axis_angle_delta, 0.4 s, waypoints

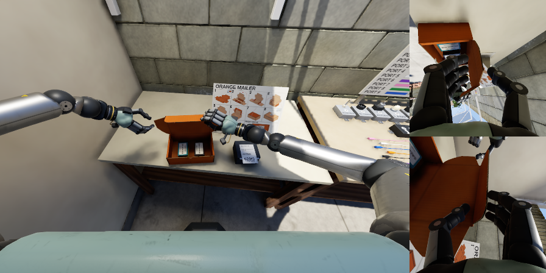R 591 -9 1036, 45 89 -6, -13 13 98, 29, tips 0 -24 144, 23 27 147, 0 22 146, -23 21 146. L 599 279 1006, 34 -63 -70, 94 19 29, 35, tips 0 28 145, 23 -26 146, 0 -25 146, -23 -25 146. Base. Head 0 52. Camera 130 1 1494, 62 0 -79, 0 -100 0

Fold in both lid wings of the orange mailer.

right position: 0.7 -0.3 0.6; rotation: 0.38 0.92 -0.07 26.9; gripper: 3.6; thumb: 0.0 -0.3 0.1; index: 0.0 -0.1 0.0; middle: 0.0 0.3 0.1; ring: 0.0 0.4 0.1
left position: 0.0 0.0 0.0; gripper: 3.5; thumb: 0.0 0.0 -0.1; index: 0.0 0.0 0.0; middle: 0.0 0.0 0.0; ring: 0.0 0.0 0.0
base: 0.0 0.0 0.0
